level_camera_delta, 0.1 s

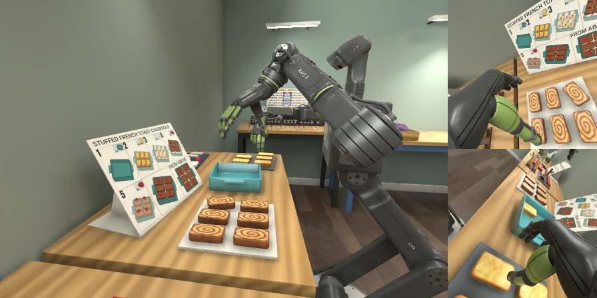R 194 282 1202, -3 99 -14, -23 -14 -96, 66, tips 15 6 125, 24 87 125, 6 87 125, -10 40 66, -22 39 60. L 56 108 649, -1 100 1, 99 1 12, 96, tips 15 12 123, 21 -106 124, 4 -106 125, -13 -107 122, -28 -104 102. Base. Camera 1247, 0 23 97, 100 0 0

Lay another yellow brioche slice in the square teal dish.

R521507560510502497499t500500500i500500500m500500500r500500500l501500500 L500500500
